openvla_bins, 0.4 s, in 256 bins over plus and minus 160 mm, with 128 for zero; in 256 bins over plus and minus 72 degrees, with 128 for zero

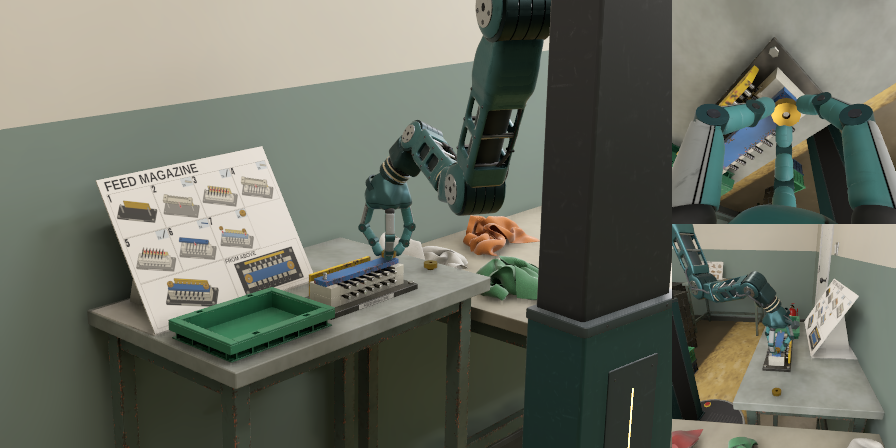R 104 53 2169, 0 96 26, 88 12 -46, 24, tips 0 -19 152, 20 11 152, -17 10 151. Base. Camera 707, 0 -96 -27

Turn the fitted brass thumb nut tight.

128 128 128 128 128 128 53 128 124 128 130 130 128 125 130 128 128 128 128
